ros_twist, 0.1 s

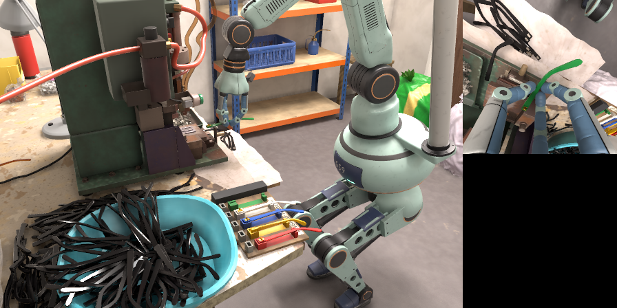R 442 -56 104, 14 -1 -99, 2 100 0, 9, tips 0 -16 148, 10 5 147, -8 6 147. Base. Camera 848 926 593, -34 -80 -49, -92 40 -3

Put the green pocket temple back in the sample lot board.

twist: {linear: {x: -0.006, y: 0.239, z: -0.003}, angular: {x: 0.00, y: 0.00, z: 0.00}}
gripper: {position: 0.006}
thumb: {thumb_x: 0.000, thumb_y: 0.000, thumb_z: 0.000}
index: {index_x: 0.000, index_y: 0.000, index_z: 0.000}
middle: {middle_x: 0.000, middle_y: 0.000, middle_z: 0.000}
cmd_vel: {linear: {x: 0.000, y: 0.000}, angular: {z: 0.00}}
